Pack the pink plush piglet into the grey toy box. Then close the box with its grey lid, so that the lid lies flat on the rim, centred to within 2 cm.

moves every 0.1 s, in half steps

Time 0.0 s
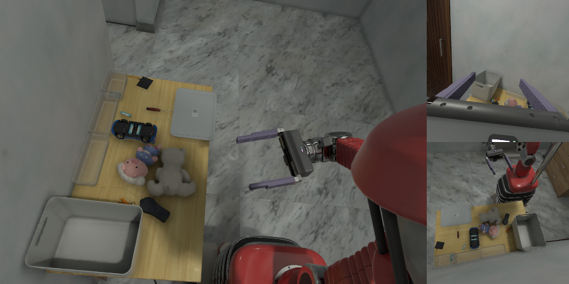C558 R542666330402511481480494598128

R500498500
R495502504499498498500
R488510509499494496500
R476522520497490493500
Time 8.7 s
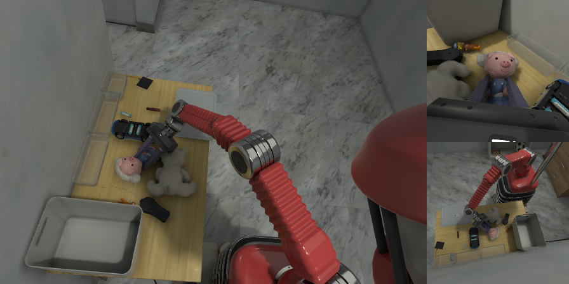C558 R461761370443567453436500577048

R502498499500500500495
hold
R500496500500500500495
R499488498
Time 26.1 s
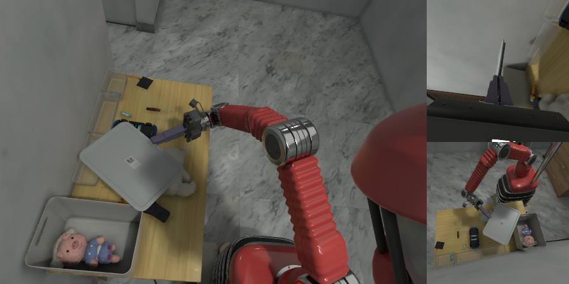C558 R474710364415500447500600500004

R428496410498468501500
R429496412500468500500
R429496412500468500500
R429496412498470501500
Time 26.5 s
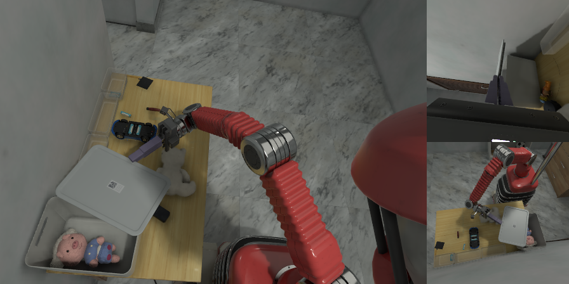C558 R459709346430501429500600500004

R432498415499472503500
R439504421499472503500
R445512429500474500500
R450516438500478500500
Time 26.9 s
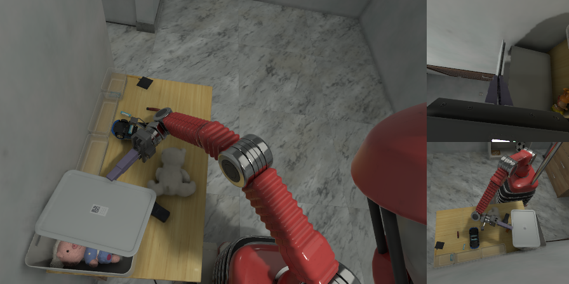C558 R446711329446500416500600501004

R459518450498484501500
R467518459498486501500
R476512473498490501500
R486506482498494501500
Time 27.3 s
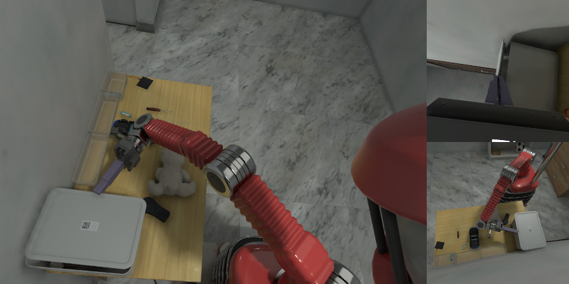C558 R439715320456500410500600500004

R495502491
R499500496499500498500
hold
hold
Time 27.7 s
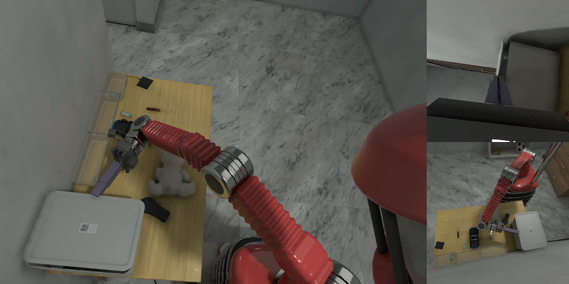C558 R438715319457500410500600500004

R497502499
R496508500498498501500
R496512500
R497514499
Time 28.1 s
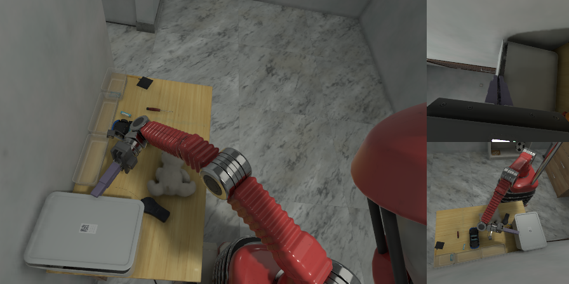C558 R438717319458500409500600500004

R499512498
R499508498500500500516
R500502500
hold
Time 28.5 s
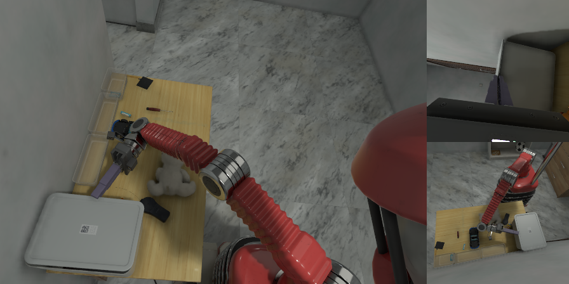C558 R437719319458500409499600500004

hold
hold
hold
hold
hold
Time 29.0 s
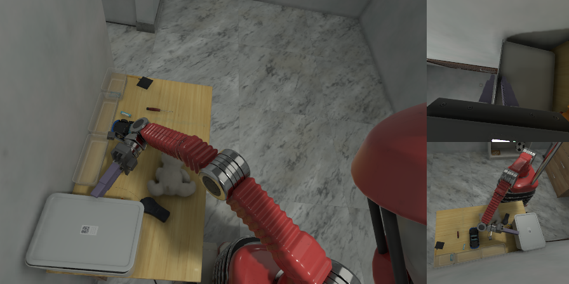C558 R437720319458500409500600500020

R501498508
R501496514
R502490516
R500482511
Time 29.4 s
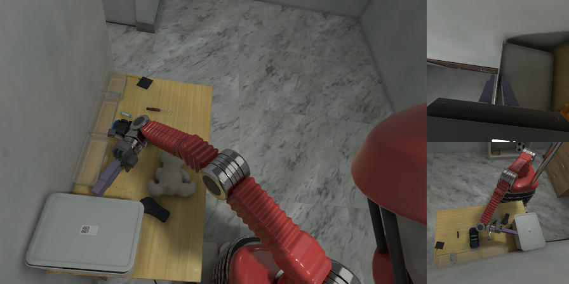C558 R438718322458500409500600500020

R499478503
R500480494
R499488487
R499494486
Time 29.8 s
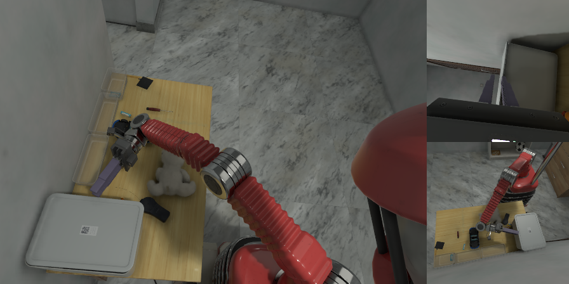C558 R438716320458500409500600500020

R499498486
R500498489
R500498494
hold
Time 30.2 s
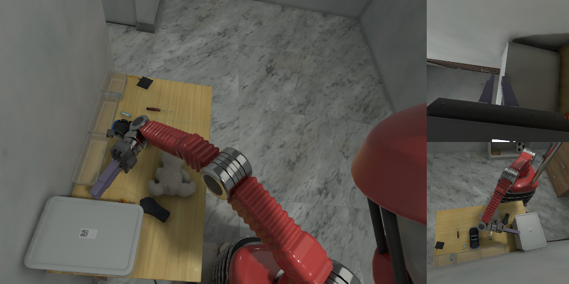C558 R437716319458500409500600500020

R500498506
R501496514500500500540
R505492517500500500540
R507486519500500500540
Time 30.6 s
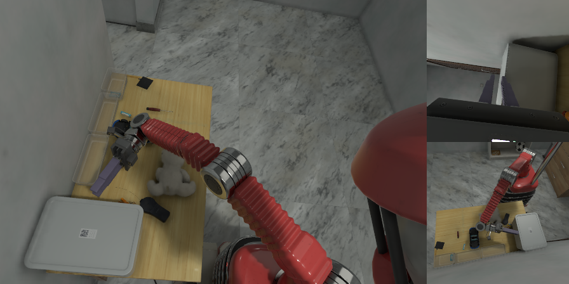C558 R438715321458500409500600500020

R513474529500500500540
R519464542500500500540
R521454548500500500540
R521450548500500500540
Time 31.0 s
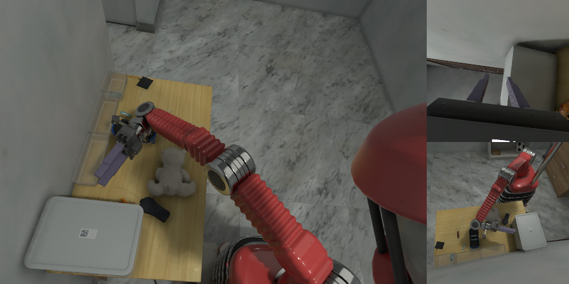C558 R441709329458500409500600500051

R519448548500500500540
R518452547500500500540
R514462535500500500540
R509474522498500501540
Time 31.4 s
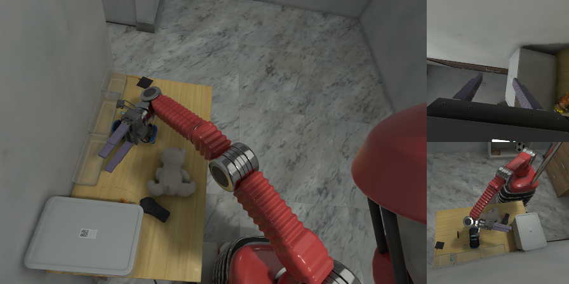C558 R445699339458501409500600501092

R504488509498500501540
R501496502500500500532
R500496500500500500500
hold
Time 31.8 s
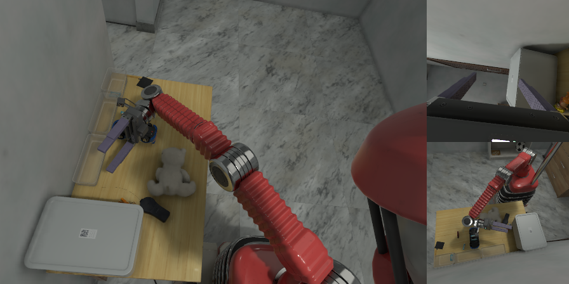C558 R445698339458500409500600500123

hold
hold
R499498498
hold
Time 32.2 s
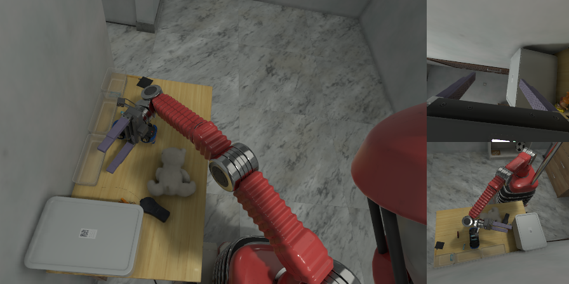C558 R445698339458500409500600500128

hold
hold
hold
hold
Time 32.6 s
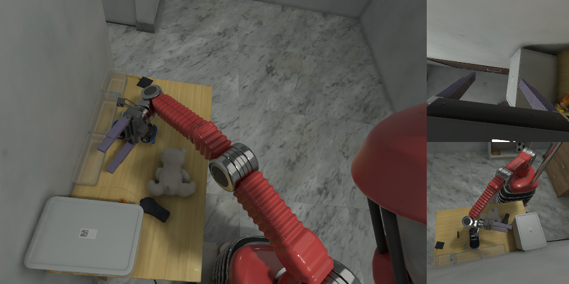C558 R445698339458500409500600500128

done
